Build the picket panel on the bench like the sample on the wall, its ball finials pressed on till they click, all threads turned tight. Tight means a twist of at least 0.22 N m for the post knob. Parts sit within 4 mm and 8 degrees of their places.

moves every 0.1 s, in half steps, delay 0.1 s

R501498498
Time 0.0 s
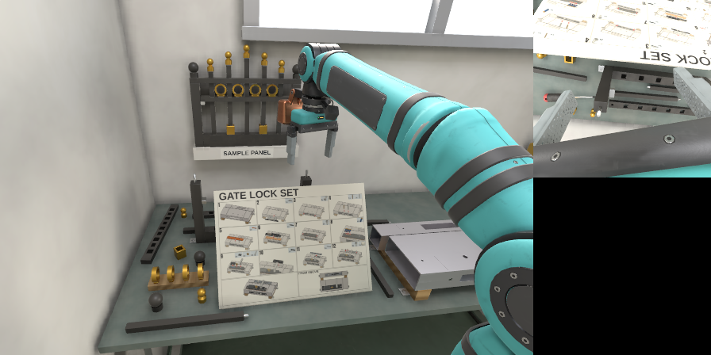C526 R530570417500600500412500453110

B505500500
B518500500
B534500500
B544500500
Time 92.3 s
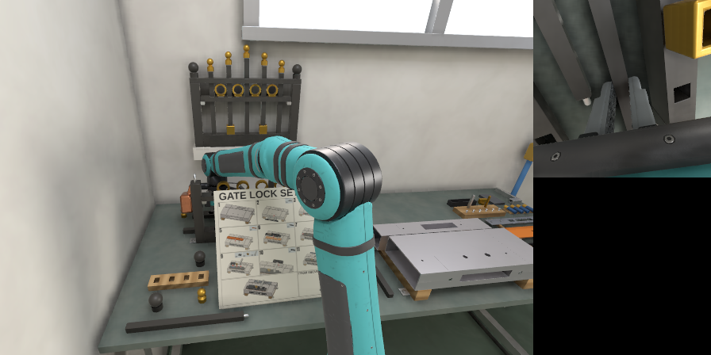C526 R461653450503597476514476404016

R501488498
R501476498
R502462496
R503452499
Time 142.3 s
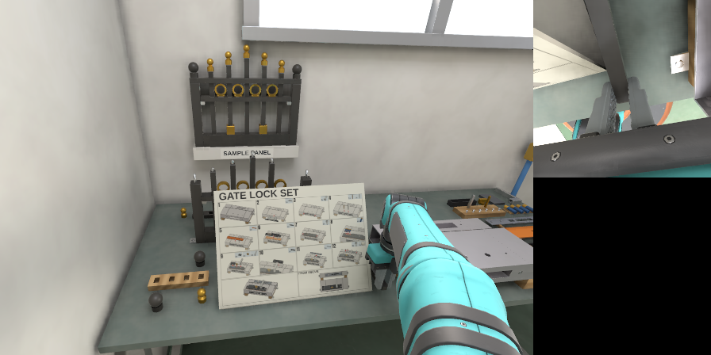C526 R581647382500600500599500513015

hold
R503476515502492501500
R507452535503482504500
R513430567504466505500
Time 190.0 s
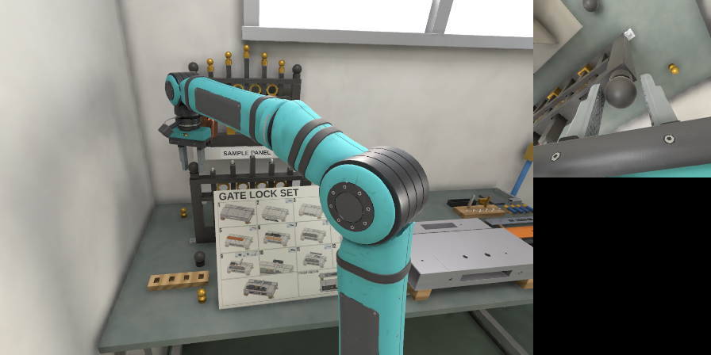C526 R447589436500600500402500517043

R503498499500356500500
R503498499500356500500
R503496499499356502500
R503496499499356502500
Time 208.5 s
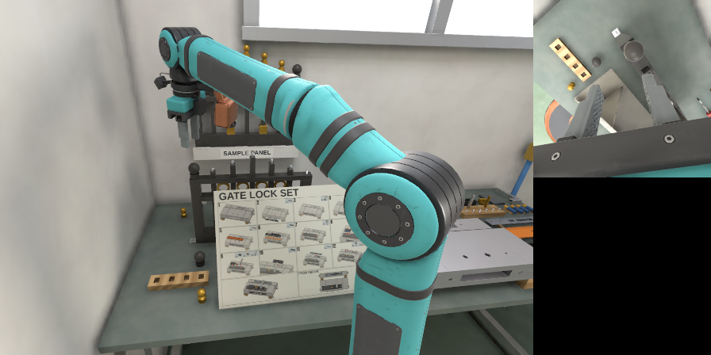C526 R449562425494599516529487595046

R504520439522500475500
R496576455512480459500
R489620472503464445500
R488648485492456440500
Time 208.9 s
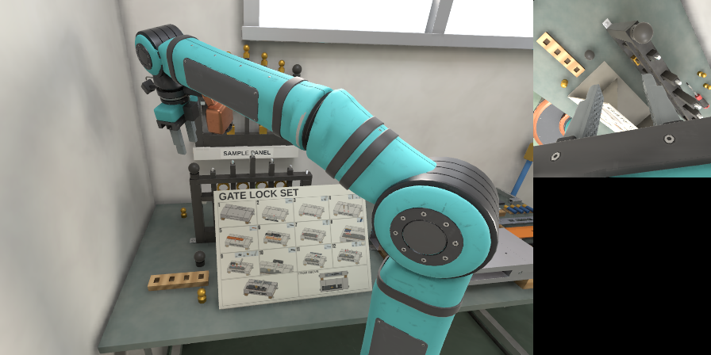C526 R450565415507596528526472592046

R488660492486452439500
R491664495477452443500
R490664497474454449500
R493664496470456458500
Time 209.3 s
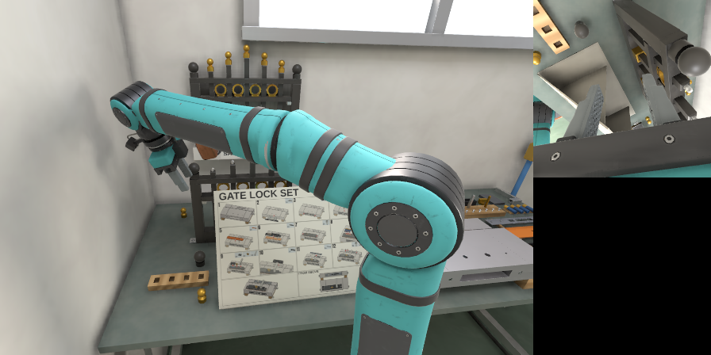C526 R447592414532591525491476597046

R496662494469460468500
R504652488468466484500
R509636482473474500500
R514616478477482515500
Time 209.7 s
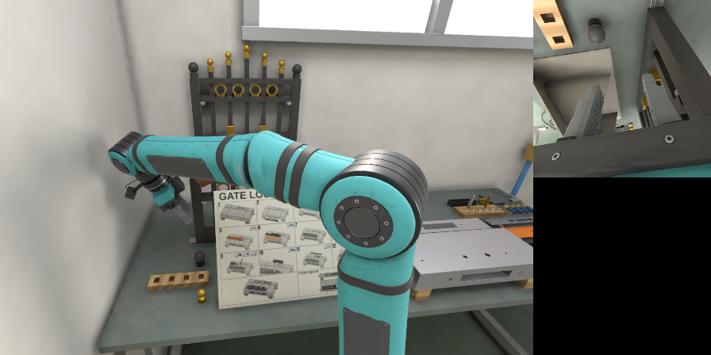C526 R447618413542589518467496594046

R518594473482490527500
R518574473485496533500
R520554474489498535500
R515536479492498529500
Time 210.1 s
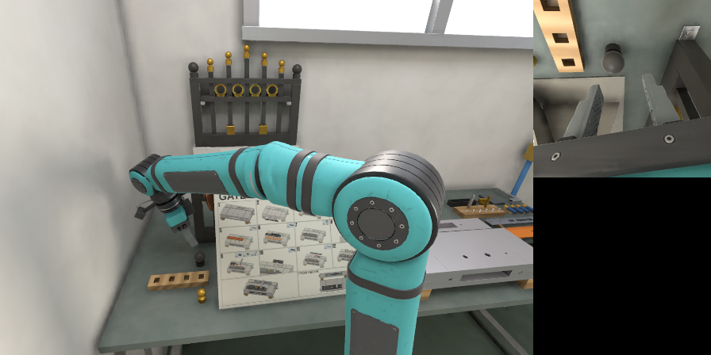C526 R449634409529595511462501592046

hold
hold
hold
hold
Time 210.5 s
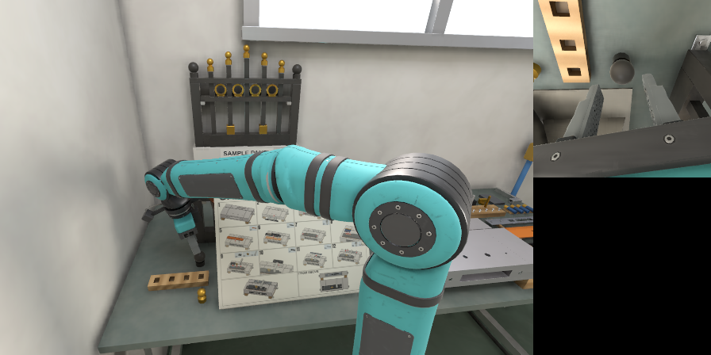C526 R450637407519598508461500592046

R508522502
R512544504
R515560505
R514556503
R513542502
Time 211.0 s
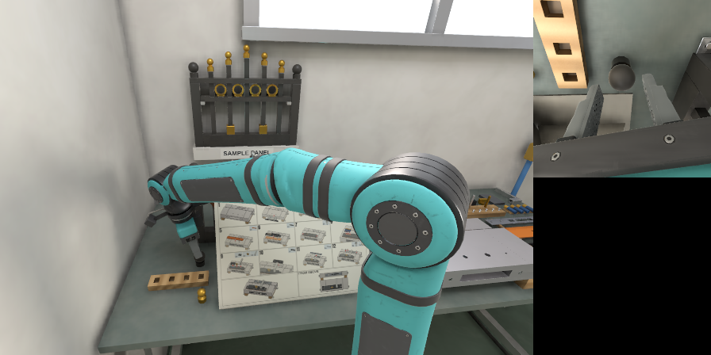C526 R451643408519598508461500592046

R509530500
R506516501
R504508502
hold
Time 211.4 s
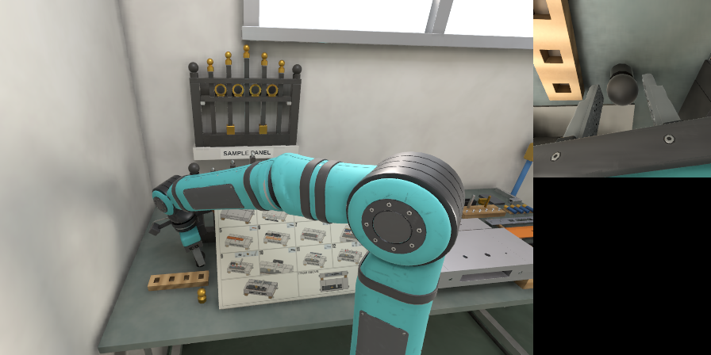C526 R453649408519598508461500592046

hold
R503498499500500500460
R503498499500500500460
R503498499500500500462
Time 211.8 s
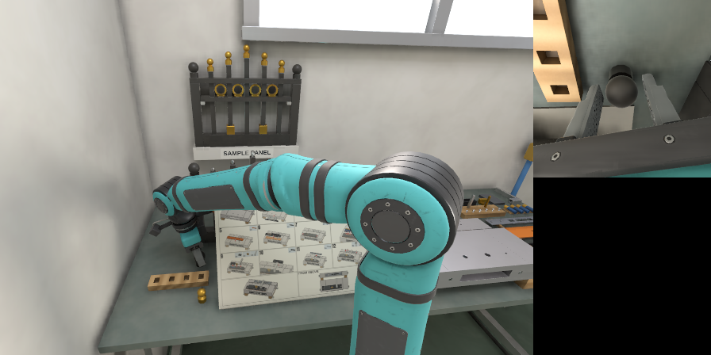C526 R453650409519598508461500592038

hold
R501496498
R501486498
R501474498
R503458499
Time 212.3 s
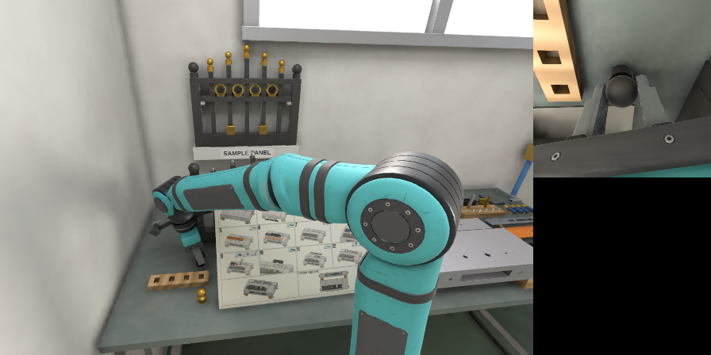C526 R453649408519598508461500592033

R503452499
R503460499
hold
hold
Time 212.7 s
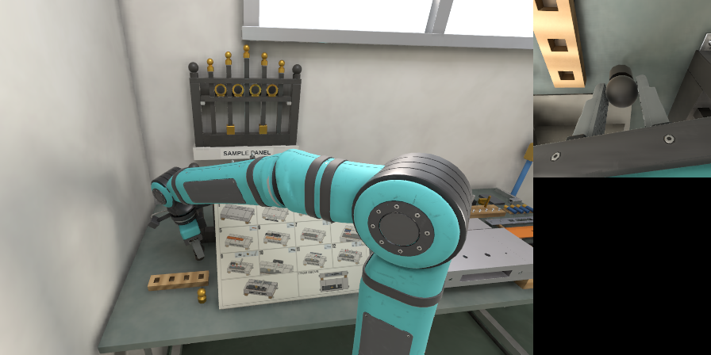C526 R453643408519598509461500592033

hold
hold
R496478498499486502500
R488454496497472501500
R474410494500468496500
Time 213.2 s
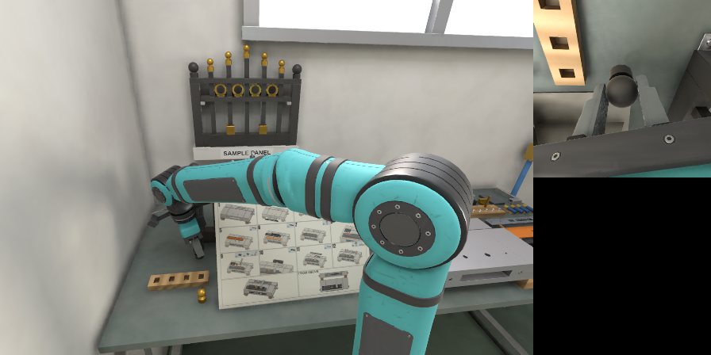C526 R453641408519598509458500591033

R461374489503476490500
R453346487507490486500
R452332484508504484500
R463324485505510485500
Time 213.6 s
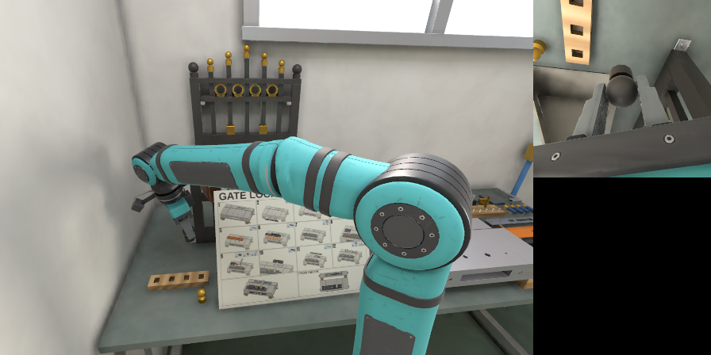C526 R446622407523597513447501585033

R480324487502508487500
R513338493492492494500
R547360499479474501500
R585394510470452511500
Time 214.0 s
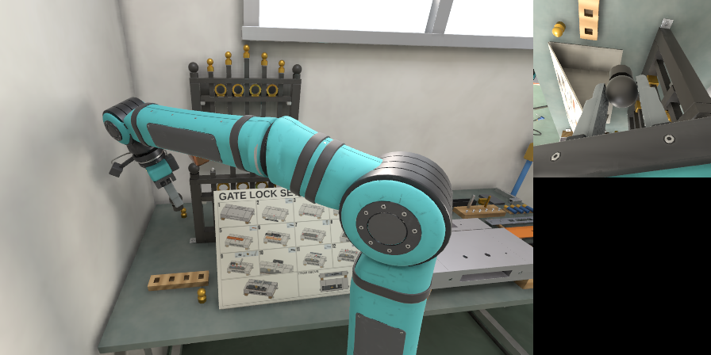C526 R443595405529595513448504585033

R610422518464436518500
R625450528466424523500
R631468533470418527500
R634480541477414528500
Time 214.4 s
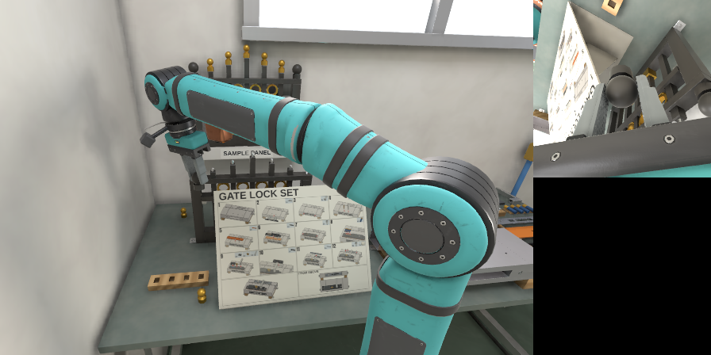C526 R460583408517599502421513560033

R639484548484414528500
R642488557491412527500
R643488564498412526500
R646486570506410523500
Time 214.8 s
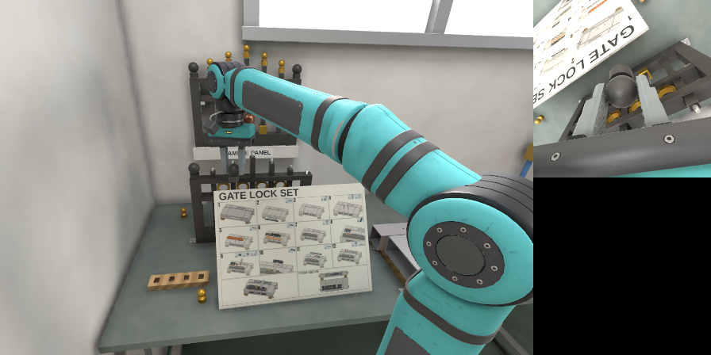C526 R482580417501600496401502515033

R649486578514410521500
R652484584522410518500
R651484591526412515500
R650486594530414511500
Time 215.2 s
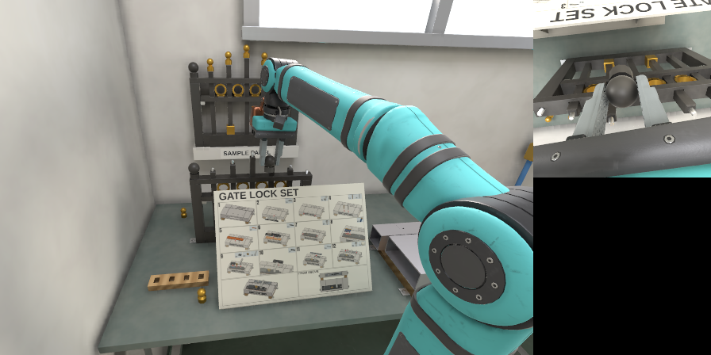C526 R506578429490599501407490465033

R643488593532418507500
R625494581530430502500
R599498566527446500500
R561502543517466497500
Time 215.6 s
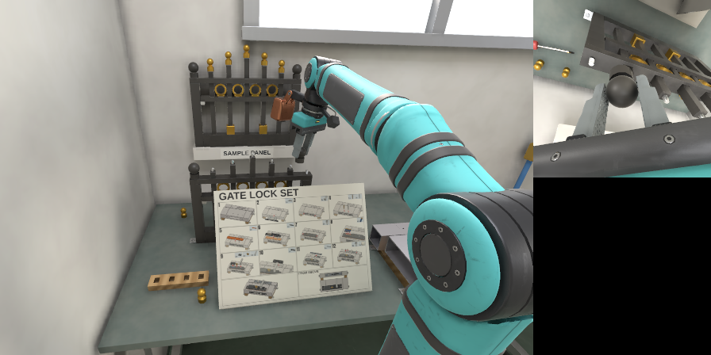C526 R528577444482598511431496427033

hold
hold
hold
hold
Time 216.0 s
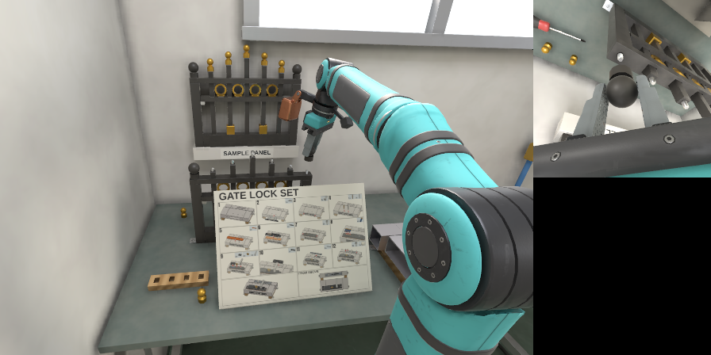C526 R534578448482597514440500420033

hold
hold
R499498497
R497498496
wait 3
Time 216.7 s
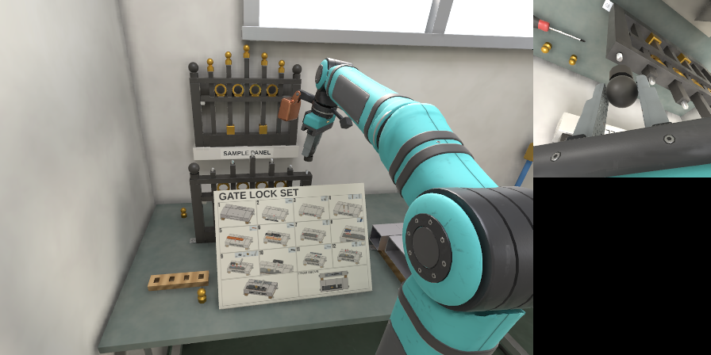C526 R534578448482597514440500420033

hold
R499516497
R499536497
R499548497
R501544498
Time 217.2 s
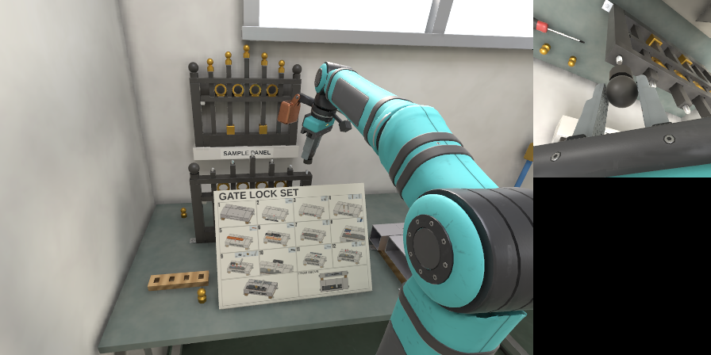C526 R533581448482597514440500420033

R501534498
R501524498
R499516497
R499510497
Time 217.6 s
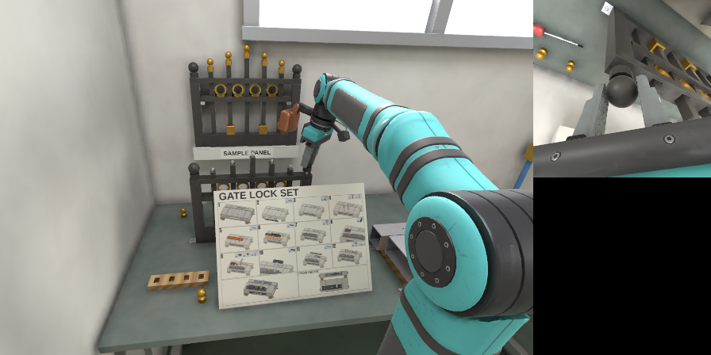C526 R533587448482597514440500420033

hold
hold
hold
R500500496496454482510
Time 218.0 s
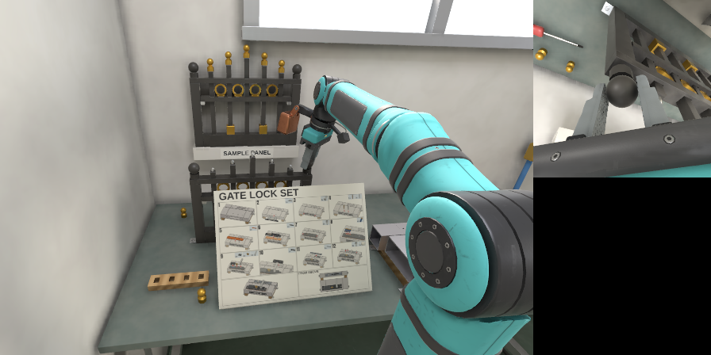C526 R533588448482597515439501420033

R503500495490410466500
R503500495490370459500
R504498497490358466500
R502498496494352477500
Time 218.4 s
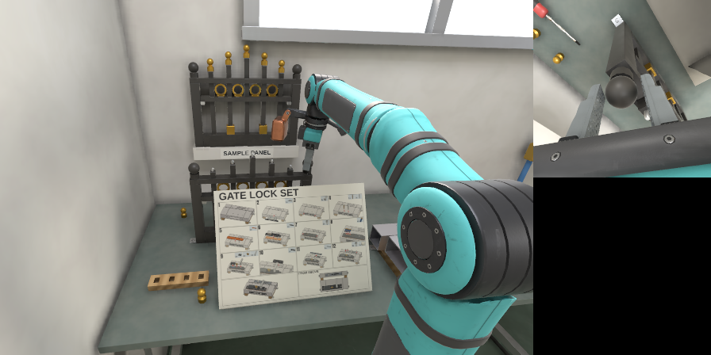C526 R534589448494600505483504401043

R502496496497352487500
R501498498498352495500
R501498498499352497500
R501498498500354500500
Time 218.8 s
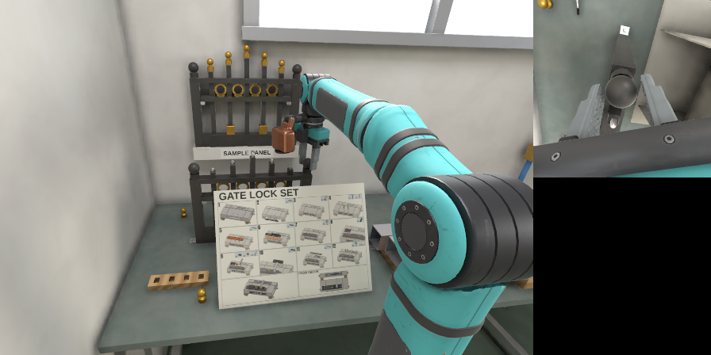C526 R534588447500600501562501421043

R499498497500356500460
R499498497500418500460
R499498497500506500490
R501498498500586500490
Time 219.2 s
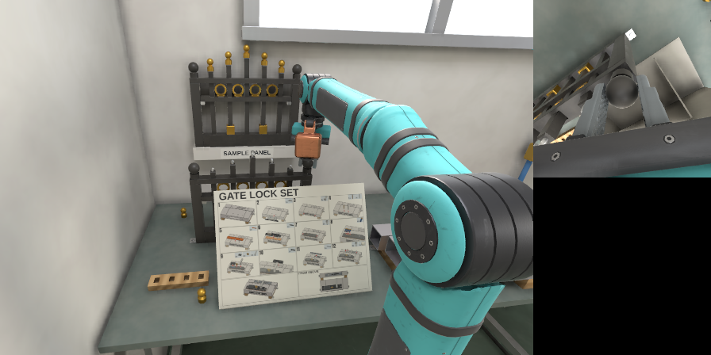C526 R534588448499600501597501477033

R501498498500628500490
R501498498500640500500
R501498498500642500500
R501498498500644500500
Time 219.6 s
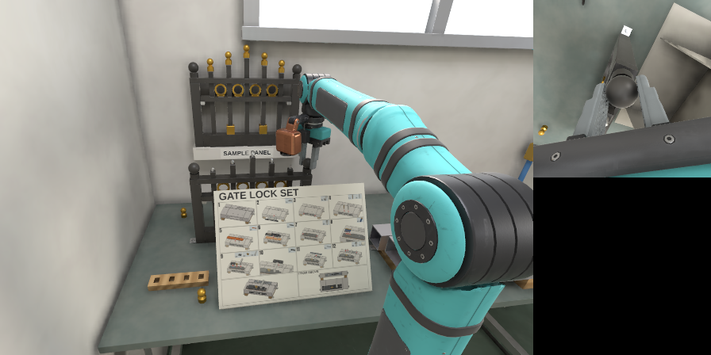C526 R534588448500600501562501422032

R501498498499644502500
R501498498499644502500
R501498498499644502500
R501498498500644500500
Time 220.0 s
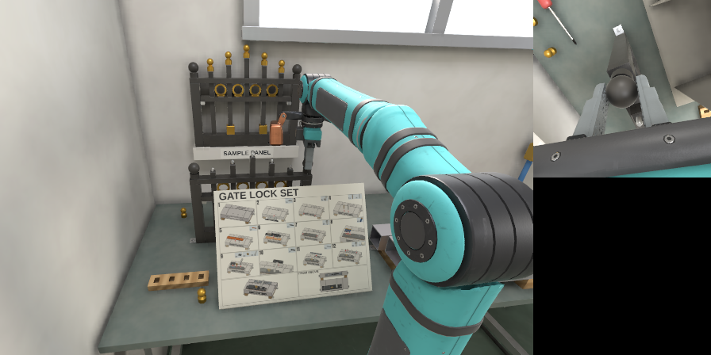C526 R534588448499600501486501401032

R502498496500644500500
R500498496500644500500
R500498496499644502500
R500498496499646502500
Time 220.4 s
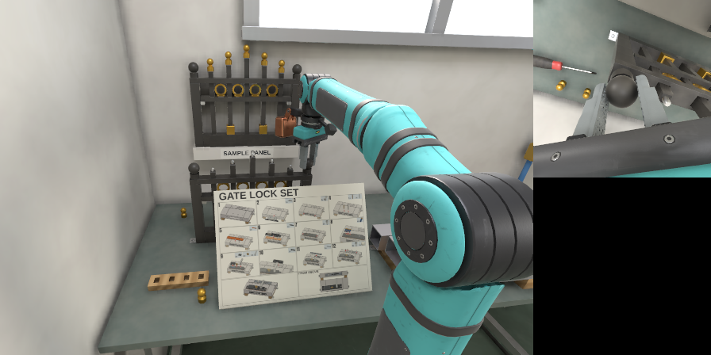C526 R534588448500600501419500442032

R500498496499646502500
R500498496499644502500
R500498496499644502500
R500498496499644502500
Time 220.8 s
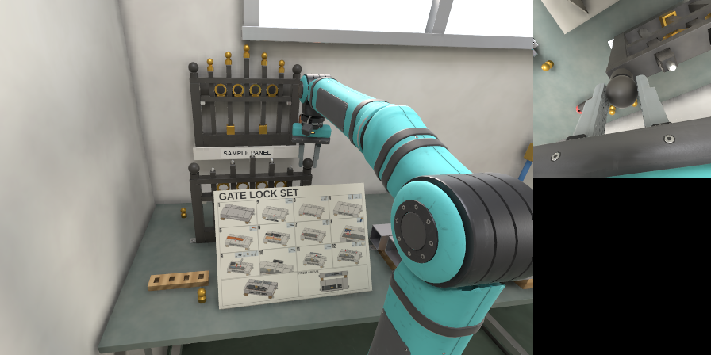C526 R534589448500600501402499519032

R499498497499644502500
R499498497499644502500
R499498497499644502500
R499498497499644502500
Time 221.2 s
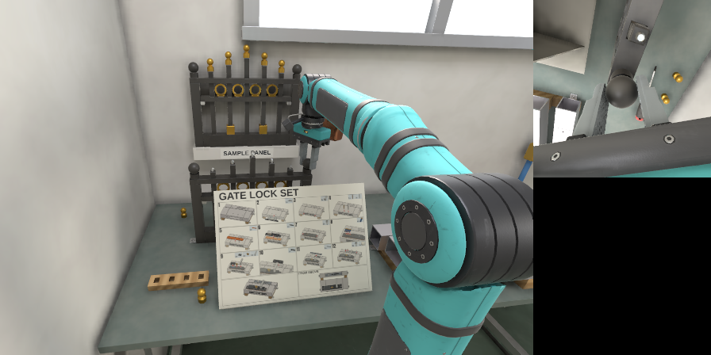C526 R534589448500600501446499584032

R499498497499644502500
R499498497499644502500
R499498497500644500500
R499498497500644500500
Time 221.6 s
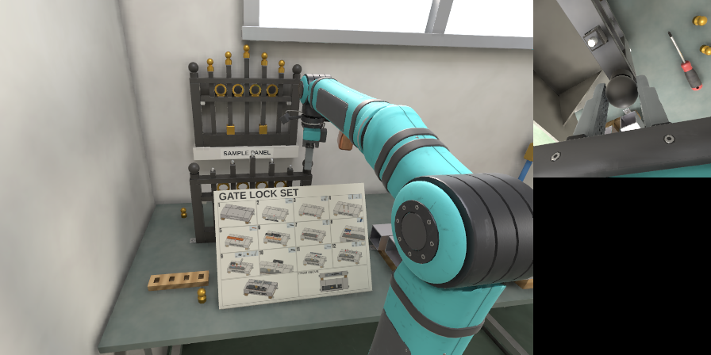C526 R534589448499600501524499597032

R499498497499644502500
R499498497499634502500
R499498497499596502500
hold
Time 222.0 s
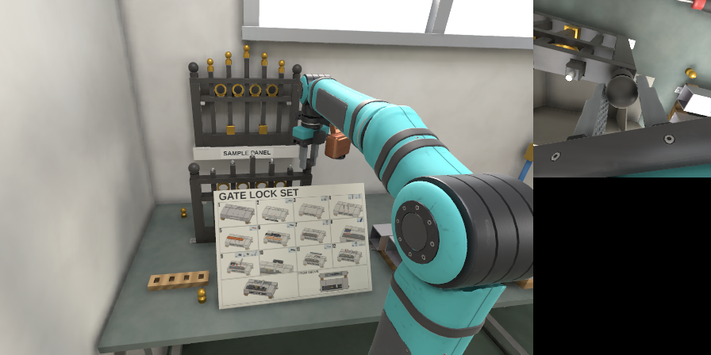C526 R534589448500600501586499552032

hold
hold
hold
R499498497499494502510
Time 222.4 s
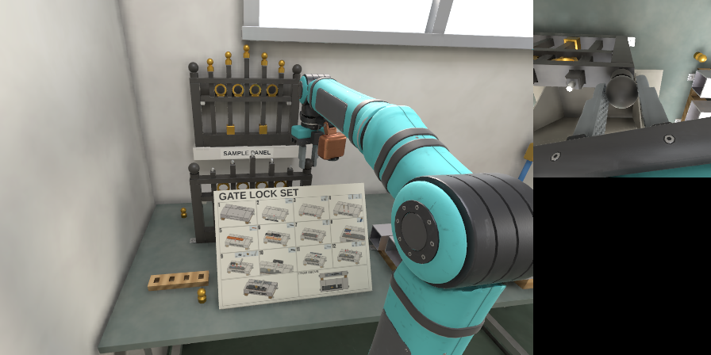C526 R534589448500600501592499539032

R499498497499456502500
R498496499499412502500
R501496498500376500500
R501496498500360500500
